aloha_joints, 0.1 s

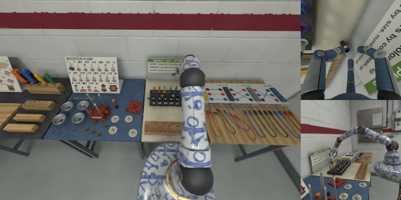R joints -3 52 -19 64 25 35 -16, 782 -88 137, 53 -6 -85, 84 -7 53, 37, tips 0 -27 146, 23 14 146, -23 13 146. Torso joints 539. Base. Camera 16 154 727, 63 2 -78, 3 -100 0
[-0.051, 0.915, -0.337, 1.110, 0.437, 0.610, -0.281, 0.26, 0.000, -0.027, 0.146, 0.023, 0.014, 0.146, -0.023, 0.013, 0.146, 0.539, 0.000, 0.000, 0.000]

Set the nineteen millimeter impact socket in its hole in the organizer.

[0.019, 1.047, -0.337, 0.925, 0.457, 0.608, -0.250, 0.26, 0.000, -0.027, 0.146, 0.023, 0.014, 0.146, -0.022, 0.013, 0.146, 0.539, 0.000, 0.000, 0.000]
